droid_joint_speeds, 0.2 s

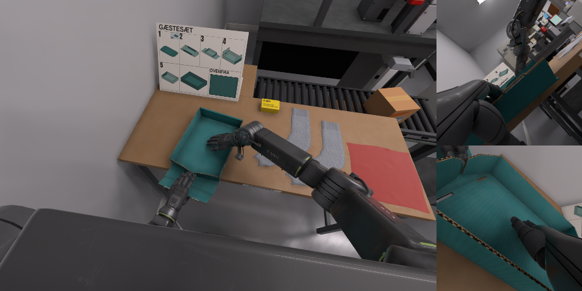R joints 41 13 -68 68 -123 49 154, 493 33 799, -2 -8 -100, 34 94 -8, 25, tips 46 87 62, 22 120 81, 4 129 86, -15 122 81, -33 101 75. L joints -40 12 -11 103 7 18 -5, 318 147 804, 66 -16 -73, -71 17 -68, 81, tips 13 10 103, 17 -89 104, 3 -90 105, -11 -90 103, -23 -87 86. Torso joints 819. Base. Head 8 59. Camera 117 10 1474, 51 7 -86, 14 -99 0

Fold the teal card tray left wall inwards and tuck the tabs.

[0.00, 0.00, 0.00, 0.00, 0.00, 0.00, 0.00, 0.87, 0.000, 0.000, 0.000, 0.000, 0.000, 0.000, 0.000, 0.000, 0.000, 0.000, 0.000, 0.000, 0.000, 0.000, 0.000, 0.02, 0.00, 0.00, -0.01, 0.00, -0.01, 0.00, 0.00, 0.000, 0.000, 0.000, 0.000, 0.000, 0.000, 0.000, 0.000, 0.000, 0.000, 0.000, 0.000, 0.000, 0.000, 0.000, 0.000, 0.000, 0.000, 0.00, 0.00, 0.00]
